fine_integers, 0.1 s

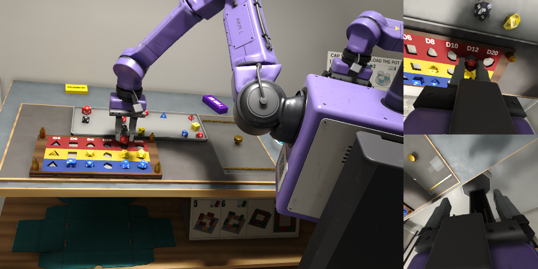R 357 19 1114, 0 0 -100, 0 -100 0, 94. L 276 569 913, 0 0 -100, 36 -93 0, 26. Base. Camera -661 319 1519, 86 3 -50, 15 -97 19
35739,1931,111365,-31408,3,17,9400,27575,56935,91252,30871,5742,52,2625,0,0,0

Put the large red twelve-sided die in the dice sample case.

35750,1915,111353,-31408,1,19,9400,27681,56920,90831,30870,5746,50,2140,1,-1,-3
